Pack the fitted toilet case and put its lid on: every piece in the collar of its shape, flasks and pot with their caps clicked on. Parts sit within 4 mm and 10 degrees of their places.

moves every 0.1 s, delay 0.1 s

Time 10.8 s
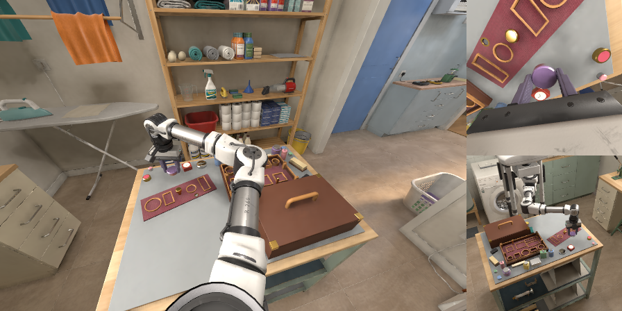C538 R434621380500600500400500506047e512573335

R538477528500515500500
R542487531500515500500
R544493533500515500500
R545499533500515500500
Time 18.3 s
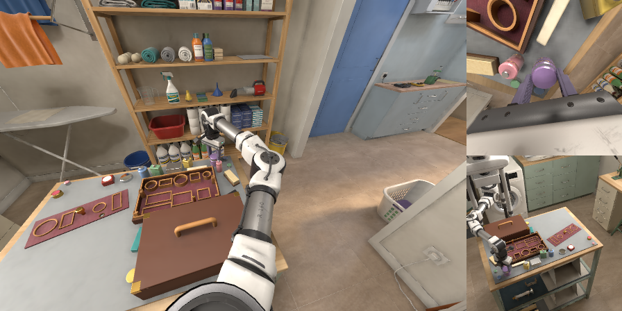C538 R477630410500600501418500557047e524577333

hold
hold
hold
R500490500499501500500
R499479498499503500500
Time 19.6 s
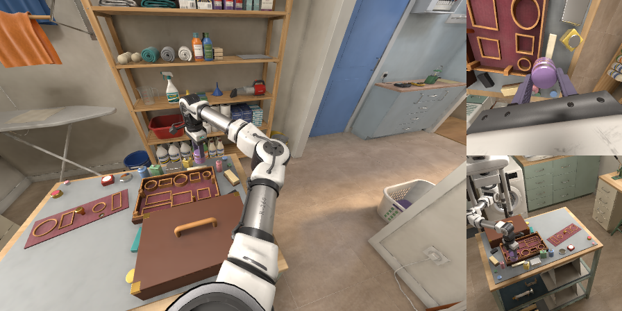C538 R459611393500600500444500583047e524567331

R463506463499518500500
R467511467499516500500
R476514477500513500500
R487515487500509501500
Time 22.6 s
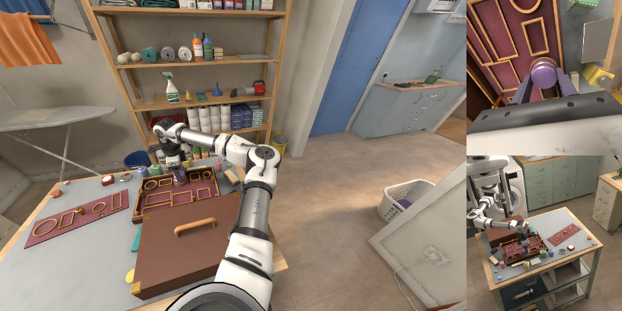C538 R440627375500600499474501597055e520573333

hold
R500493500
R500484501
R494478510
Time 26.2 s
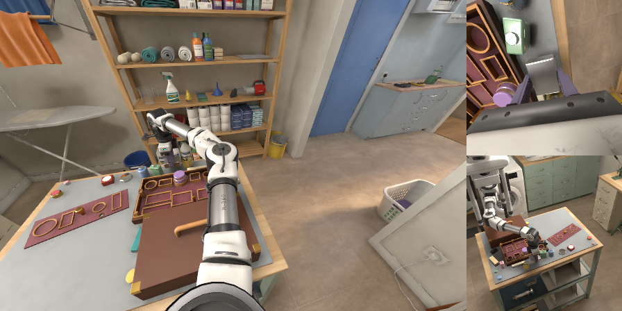C538 R426624398500600499479501598049e492572337

R514469471500499500500e532489498
R520487458e546496497
R524499451500499500500e553501494
R525500450
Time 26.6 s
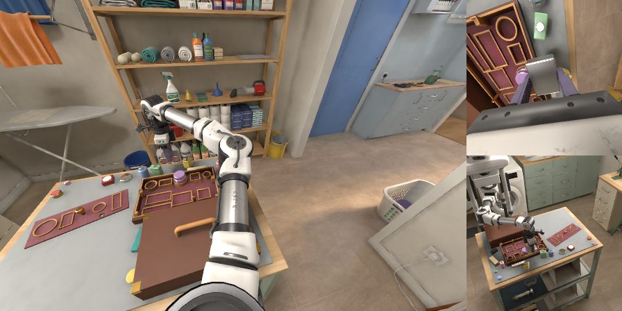C538 R431611387500600500478500598049e504566336

R524502450499499500500
R524506451
R522514452499499500500
R520523456
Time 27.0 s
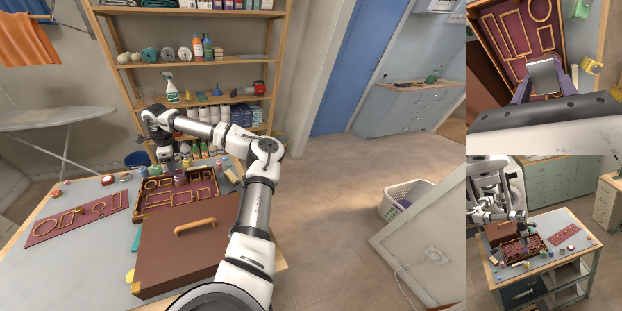C538 R440611367500600501477499597049e522565332

R516532465499499500500
R511537476
R506533487
R502524494
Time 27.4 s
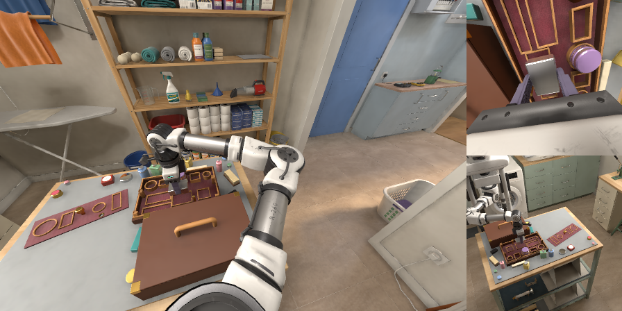C538 R446623353500600501475499597049e533571328

R501513498
hold
R500500500
hold
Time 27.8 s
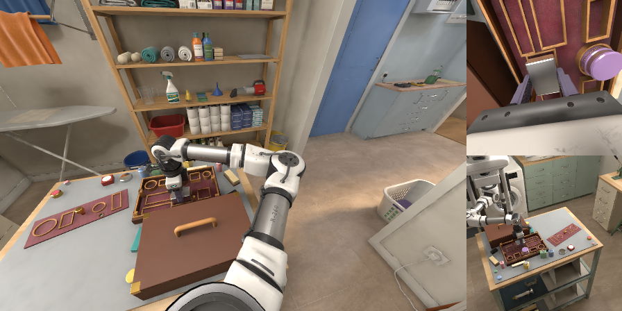C538 R447630351500600500475500597049e534574328

hold
R500502500
R500504501
R500506501
R500506500
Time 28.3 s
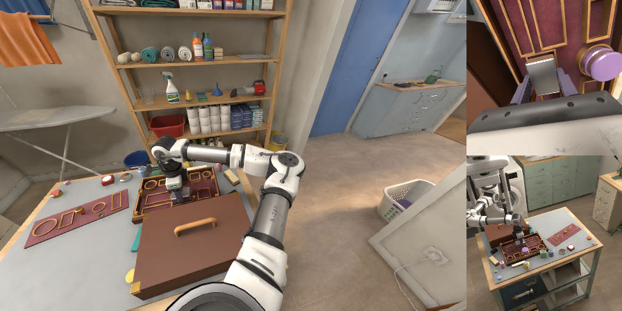C538 R447630351500600500475500597049e534574328

R500506500
R500505500
R500504500
hold
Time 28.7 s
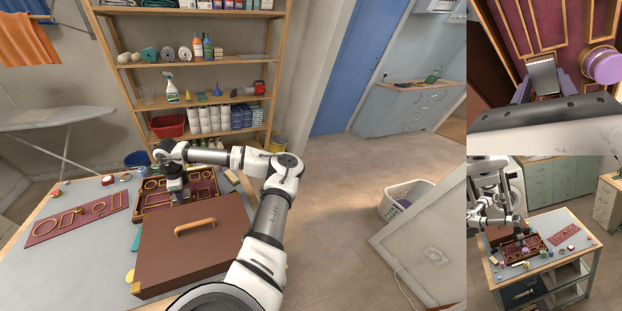C538 R447633352500600500475500597049e534576328

hold
R500500500
hold
R500500500500500500510
R500500500500500500509
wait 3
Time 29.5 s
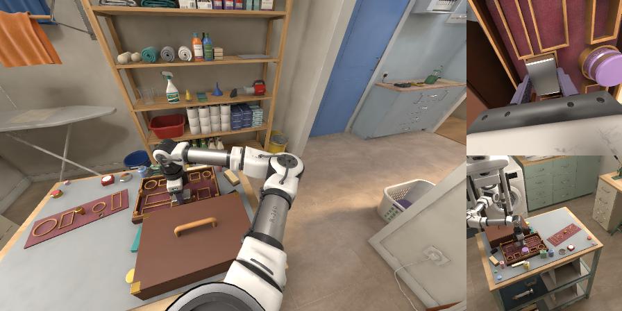C538 R447634352500600500475500597049e534576328

hold
R500496500
R500487500
R501476505
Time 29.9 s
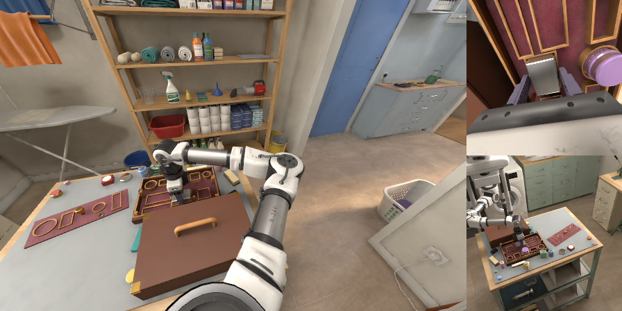C538 R447633352500600500475500597058e534576328

R502467514
R504467526
R506475539
R508485548500501500500
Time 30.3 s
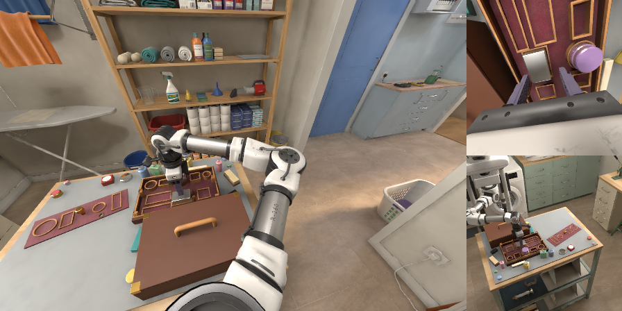C538 R448622357500600500476500597058e533570328

R509493552
R509499553500501500469
R509505553
R508511550
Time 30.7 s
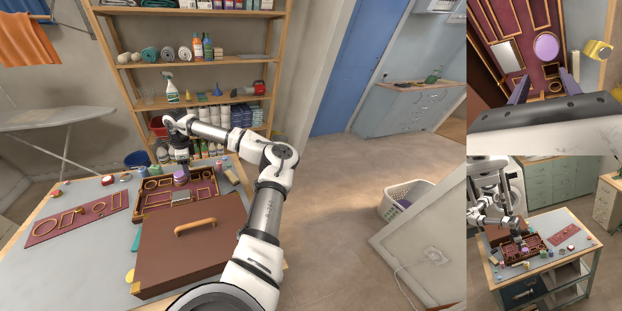C538 R452617377500600499477501597058e528568330

R507519544
R506523534
R503523520501501500500
R501518508
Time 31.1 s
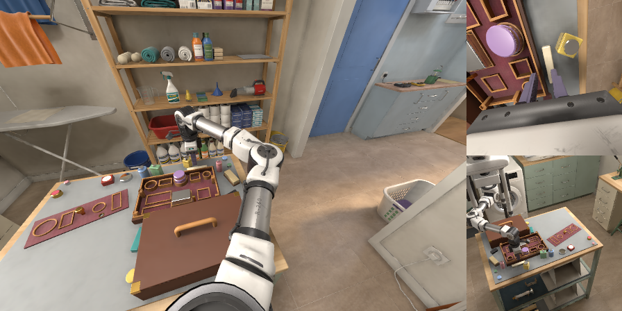C538 R455624394500600499477501597027e521572333

R500509502
R500503501
hold
hold
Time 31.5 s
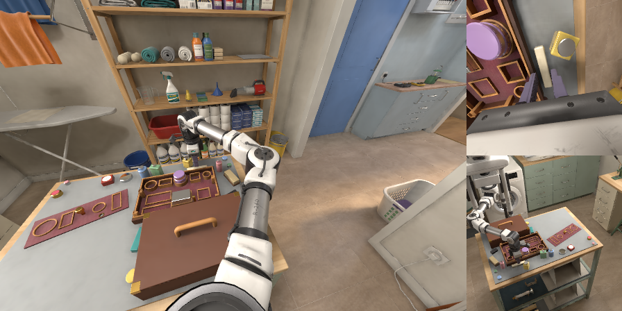C538 R455628397500600500478500597027e520574334

R500501500
R500503502
R500504503
R499505503
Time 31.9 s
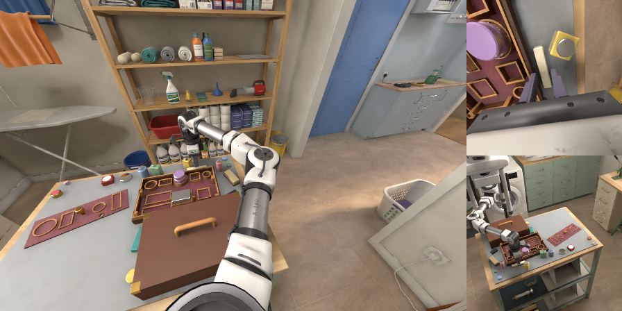C538 R455629397500600500478500597027e520574334

R499506502
R499507500
R500506500
R501506499
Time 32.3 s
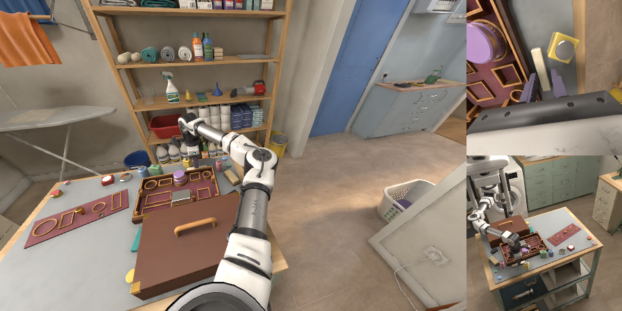C538 R455632398500600500478500597027e519576334

R501505499
R500506499
R500506500
R500506500
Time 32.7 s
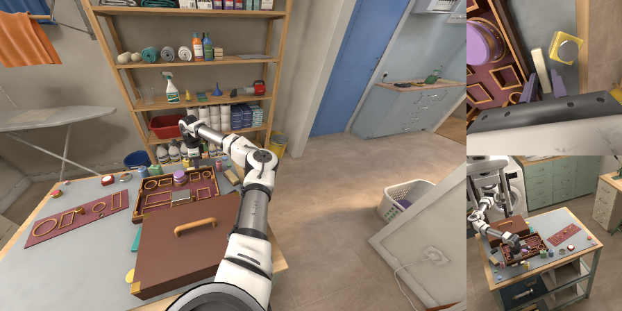C538 R455634397500600500478500597027e519577334

R500506500
R500506500
R500505500
hold
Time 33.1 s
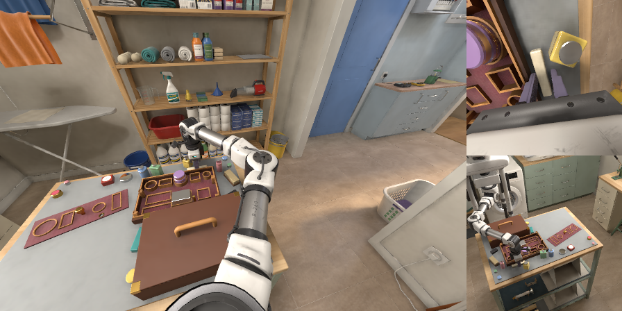C538 R455636397500600500478500597027e519578334

hold
R500500500500501500482
hold
R500500500500500500500
hold
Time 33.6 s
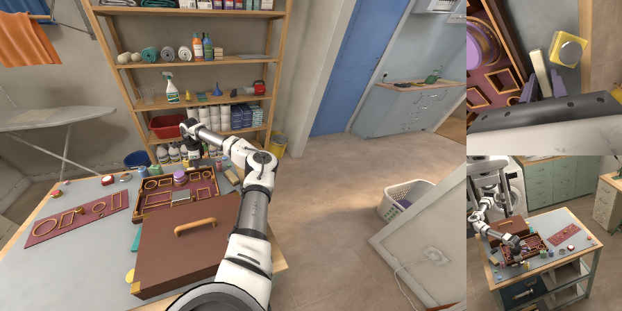C538 R455637398500600500478500598027e519578334

hold
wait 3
R500490500
R499478499
R497465494e501487499
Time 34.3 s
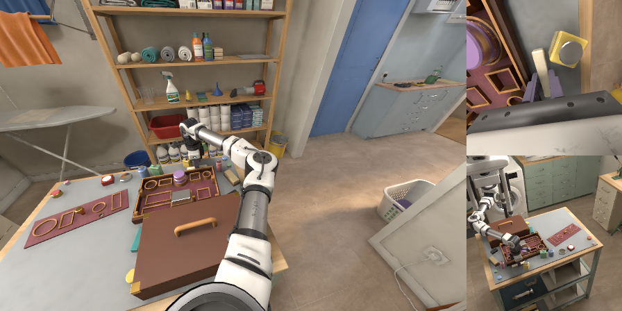C538 R455636397500600500478500598019e519578334

R493459487
R488462474
R482469463500499500500
R478479455
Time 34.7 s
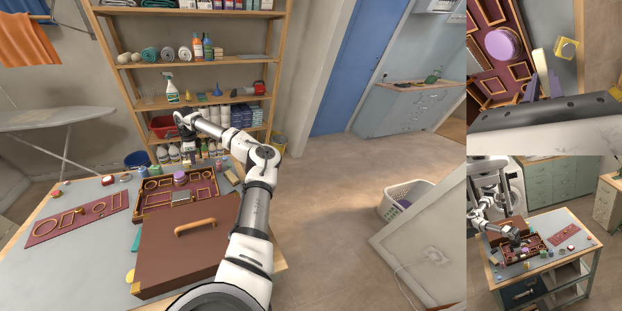C538 R452621392500600500478500598019e520572333

R476487452499499500500
R476494450
R476498450
R475502450
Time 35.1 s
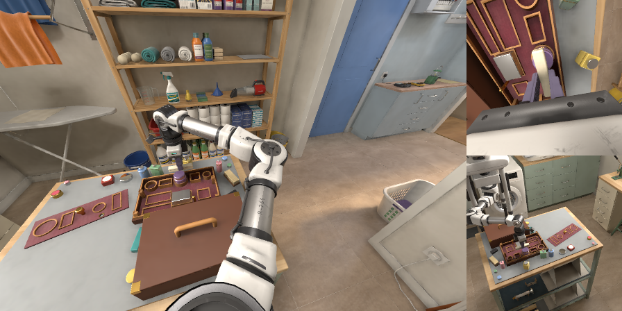C538 R443615374500600500477500597019e522568332

R475505450499499500500
R475510450
R477515453
R481524460
